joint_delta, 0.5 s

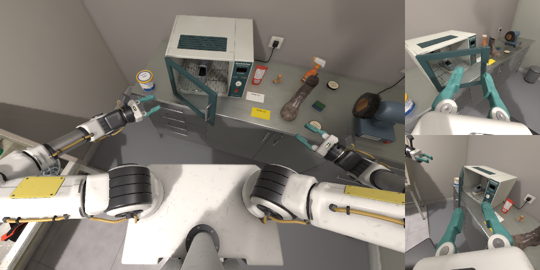R joints 120 44 45 129 -140 -72 -172, 268 -356 354, 73 67 -14, 66 -64 40, 32. L joints 103 73 65 133 30 32 28, 399 185 341, 58 -80 -15, -79 -52 -31, 32. Torso joints 801. Camera -1 -10 891, 43 1 -90, 1 -100 -1

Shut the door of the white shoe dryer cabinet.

R456578574591626758485468 L407684524607561037487468
